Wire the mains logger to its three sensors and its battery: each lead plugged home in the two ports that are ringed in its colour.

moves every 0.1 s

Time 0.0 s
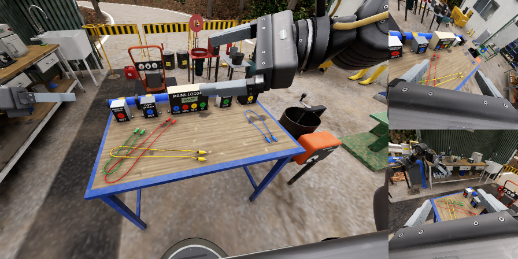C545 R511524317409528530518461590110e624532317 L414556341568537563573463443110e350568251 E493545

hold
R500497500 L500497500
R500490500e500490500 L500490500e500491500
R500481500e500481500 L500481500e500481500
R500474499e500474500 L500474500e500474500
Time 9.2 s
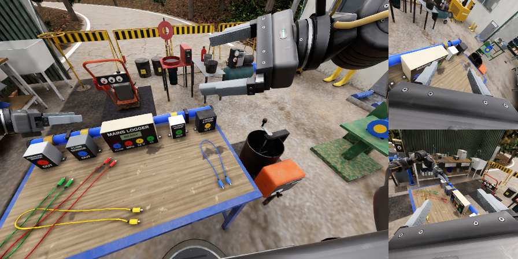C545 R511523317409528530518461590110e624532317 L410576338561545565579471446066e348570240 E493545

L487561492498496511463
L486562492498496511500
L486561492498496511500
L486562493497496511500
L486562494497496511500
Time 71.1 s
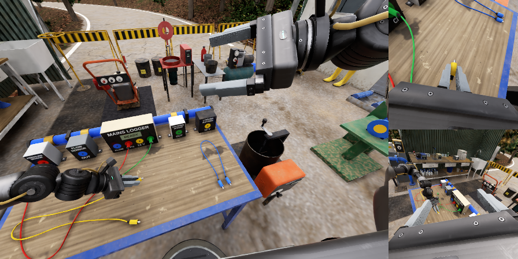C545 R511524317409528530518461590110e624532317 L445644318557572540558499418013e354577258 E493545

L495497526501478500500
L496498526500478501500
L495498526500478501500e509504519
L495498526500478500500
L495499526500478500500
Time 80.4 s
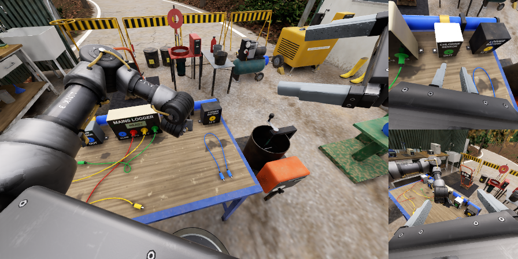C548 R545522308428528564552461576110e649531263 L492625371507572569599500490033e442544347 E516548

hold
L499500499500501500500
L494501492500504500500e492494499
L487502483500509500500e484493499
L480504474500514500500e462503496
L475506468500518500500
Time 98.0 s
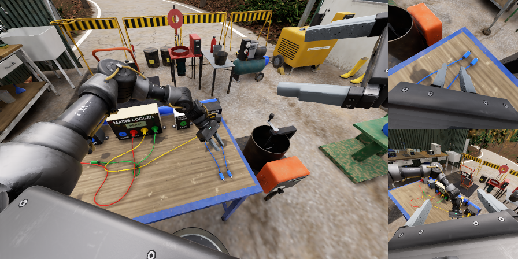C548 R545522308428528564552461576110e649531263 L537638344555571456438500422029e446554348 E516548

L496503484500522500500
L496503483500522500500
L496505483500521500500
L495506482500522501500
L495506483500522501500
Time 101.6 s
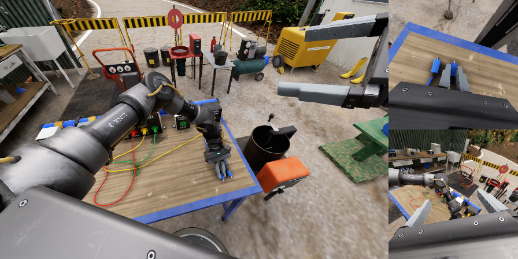C548 R545522308428528564552461576110e649531263 L538656317522571433405500469013e475560342 E516548

L490477502500498500500
L483470505500491500500
L476472506500484500500
L471476509500479500500
L470481509499478499500
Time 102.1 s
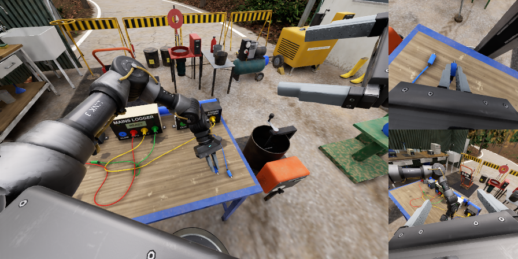C548 R545522308428528564552461576110e649531263 L528643320536572440414500449013e456552347 E516548

L470485509499478499500e431502503
L471487510500478500500e433505498
L470490510500478500500e438502495
L471491510500478500500e444499492
L471492510500478500500e446500489
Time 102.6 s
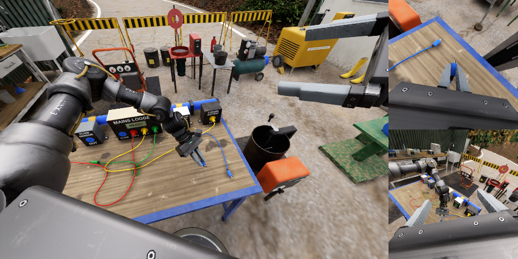C548 R545522308428528564552461576110e649531263 L514638325556571457438501421013e425552346 E516548

L472493510500479500500e449503487
L472494510499479500500e452502484
Re500499500 L472495511499478500500e454501482
L471496510500478500500e456500480
L472496510500478500500
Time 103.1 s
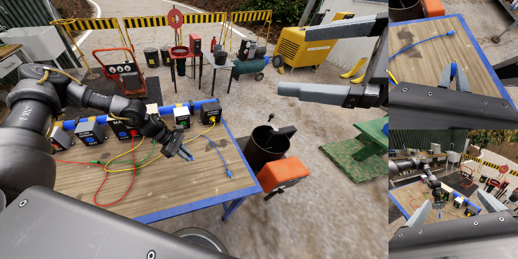C548 R545522308428528564552461576110e649531263 L500635330567571479470500404013e402552338 E516548

L472496511500478500500
L472496511500478500500
L472497511500478500500
L472498510500478500500
L471498511500478500500e469510472
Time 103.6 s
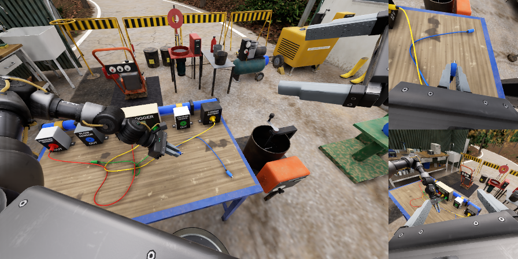C548 R545522308428528564552461576110e649530263 L487633335570571505507500400013e384553326 E516548

L471498511500479500500
L471498511500479500500
L470499511500478500500
L471499511500478500500
L470499511500478500500
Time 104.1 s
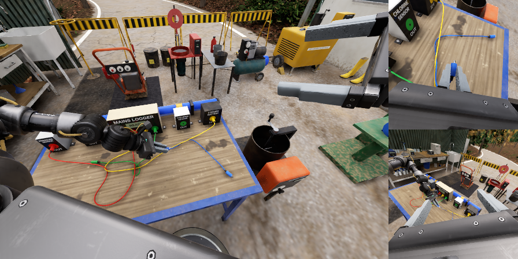C548 R545522308428528564552461576110e649531263 L473633341564571529542500409013e372557314 E516548

L470500511501478501500
L469500510501478501500
L469500511500478500500
L469500511500478500500
L469501511500478500500
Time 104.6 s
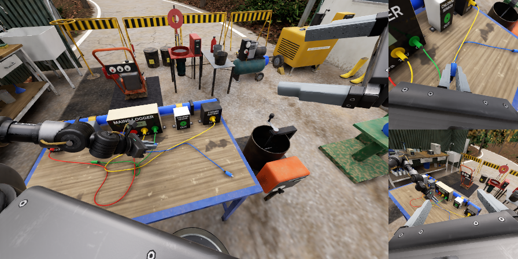C548 R545522308428528564552461576110e649531263 L458633346549571550572500430013e365557304 E516548

L468502511500478500500
L467502511500478500500
L467502511500478500500
L466502510500478500500
L466503511500478501500
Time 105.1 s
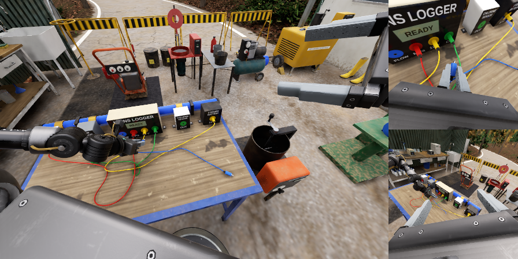C548 R545522308428528564552461576110e649531263 L442634351528571564592500460013e361558298 E516548

L466504511500478501500
L465505511500478500500e499497500
L464506511500478500500e501497502
L463507512501478501500
L463509512500478501500
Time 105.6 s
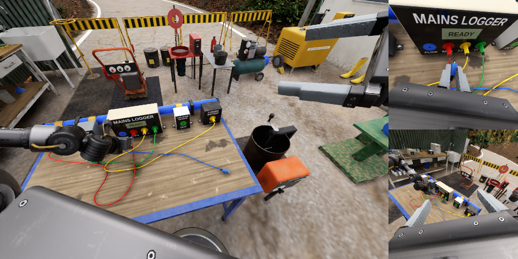C548 R545522308428528564552461576110e649530263 L425637357503571570600500496013e361557298 E516548

L463511513500478501500
L467512514500480500500
L473514512500483500500
L481514510500489500500
L488513508500494501500
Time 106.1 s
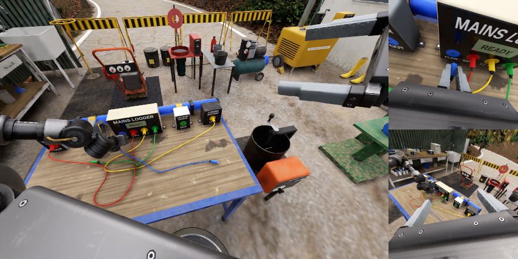C548 R545522308428528564552461576110e649530263 L411643362484571569597500523013e364557303 E516548

L494509505
hold
L500501500
hold
hold
L499500502
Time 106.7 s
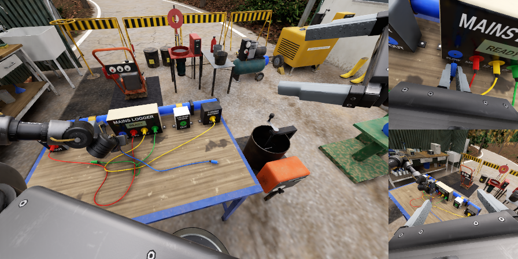C548 R545522308428528564552461576110e649530263 L411644364483571569597501524013e365558304 E516548

L498501505500500499500
L497501507
L497500508
L498500508
L498500509
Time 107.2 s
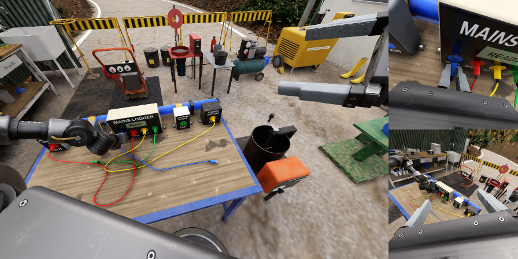C548 R545522308428528564552461576110e649531263 L409645367483571569597500524013e365558304 E516548

L498500509499500500500
L498500509
L498500509
L498500510
L497500511
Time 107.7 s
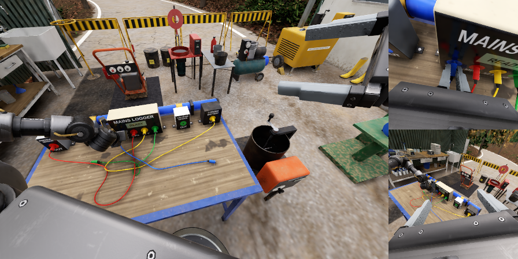C548 R545522308428528564552461576110e649531264 L409645371484572567597500523013e365557306 E516548

L497500511
hold
hold
hold
L498500505
L499500501
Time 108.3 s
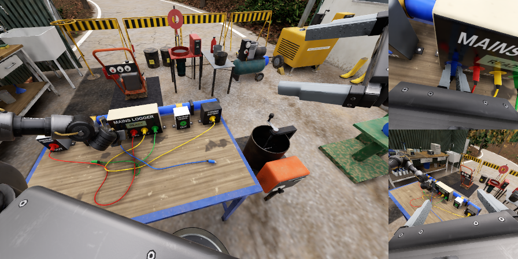C548 R545522308428528564552461576110e649531264 L408645371484572567597500523013e366557306 E516548

L500500499
L501500498
hold
hold
L501500498500500500520
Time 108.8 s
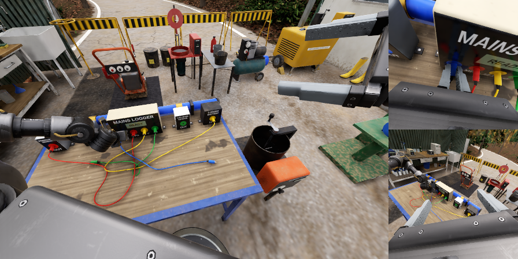C548 R545522308428528564552461576110e649530263 L409645370483571568597500524013e366558305 E516548

hold
hold
hold
hold
hold
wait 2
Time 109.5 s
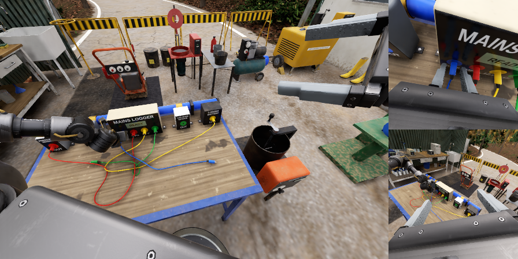C548 R545522308428528564552461576110e649530263 L409645370483571568597500524033e366558305 E516548

hold
L501492493500500500497
L503483486
L506473478
L507467474
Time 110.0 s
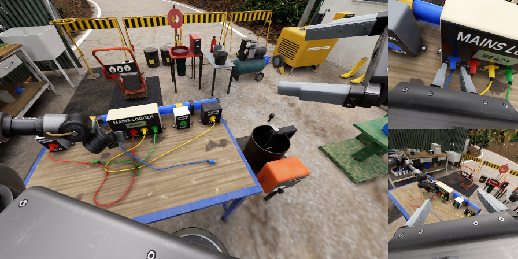C548 R545522308428528564552461576110e649531263 L410638364484571568597500524030e364556303 E516548

L506469477
L504476483
L502488491
hold
L499500500
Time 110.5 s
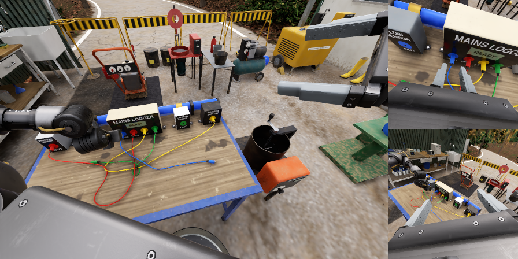C548 R545522308428528564552461576110e649530263 L412630358483571568597500524030e366552306 E516548

L499500500
hold
hold
L502500500
L505501501501501499500
L508502502502501498500
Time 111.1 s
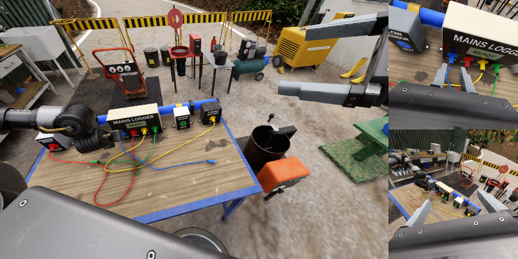C548 R545522308428528564552461576110e649530263 L413630358484571569597499523030e366552306 E516548

L510503502502501497500
L513503502503501497500
L515503502504501496500e498509498
L518503502504501496500e498514498
L517503502504501495500e498513494
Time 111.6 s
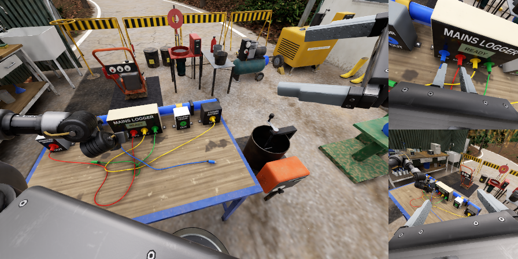C548 R545523308428528564552461576110e649531263 L419632359489568572597492522030e366557306 E516548

L517502502505500495500e499514497
L516502502506499495500e499514495
L514501502506497496500e499516496
L510501501506496496500e499517493
L506501500505494496500e498518493
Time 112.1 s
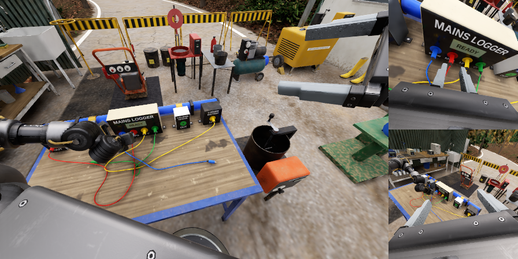C548 R545522308428528564552461576110e649530263 L425633360491562578595483525030e366563305 E516548

L502500498505492497500e498518491
L497500497504490498500e498516491
L492501495503489499500e498517490
L487502493502488499500e497516488
L483503491500487500500e497516487
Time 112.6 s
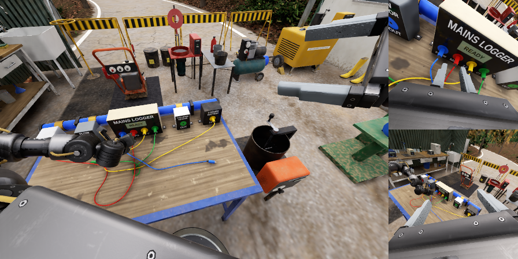C548 R545522308428528564552461576110e649531263 L422634358478558578589479540030e364571300 E516548

L478505488499485501500e496515486
L475506485498485501500e496512486
L473507482497484501500e495512485
L472507480495485502500e496510485
L471508478494485502500e496509485
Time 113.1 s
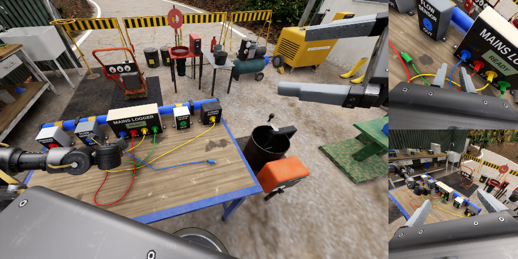C548 R545522308428528564552461576110e649531263 L409638350459562567577484562030e362578292 E516548

L472508477494486502500e496507486
L473508476493486502500e495507486
L476508476493487501500e497506487
L478507477493488501500e496504489
L481506478494490501500e497503489
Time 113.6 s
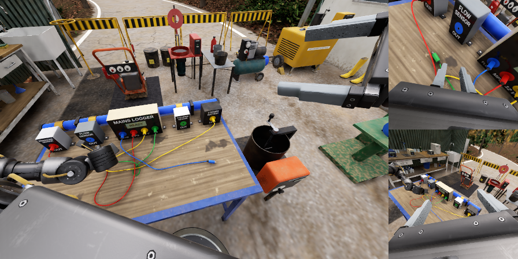C548 R545522308428528564552461576110e649531263 L397641338445568549562494578030e360580286 E516548

L483505481494492501500e497502490
L486504483495493500500e498501492
L490504487496494500500e497502494
L493502490497496500500
L496501494
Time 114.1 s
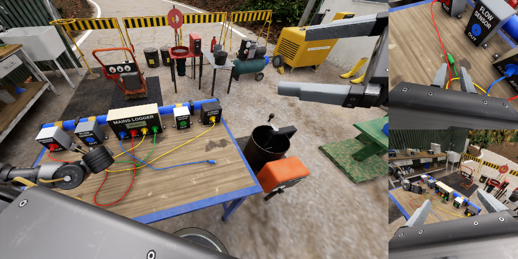C548 R545522308428528564552461576110e649531263 L392643331441571538554500584030e359581282 E516548

L498500498
L500500500500499501500
L500500500
hold
hold
L499502505500498500500
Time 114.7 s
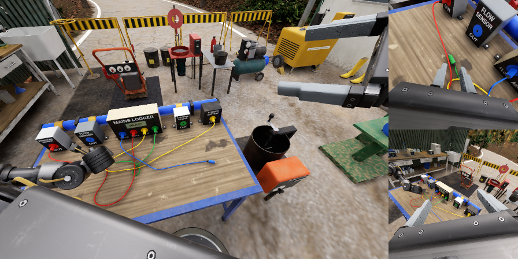C548 R545522308428528564552461576110e649531263 L392643331440570538553500585030e359581282 E516548

L498505510500495500500
L498510514500491499500
L498514515500488499500
L498518514500489500500
L498520512500491500500
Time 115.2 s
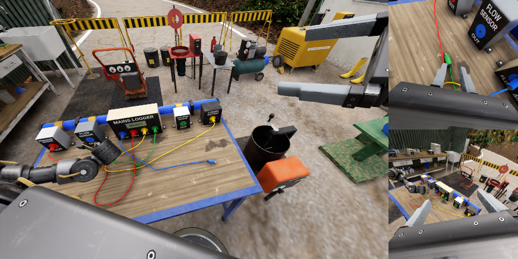C548 R545522308428528564552461576110e649531263 L391648337436571529541500591030e364592284 E516548

L499520508
L500517505
L500511502
L499506499
L496502496
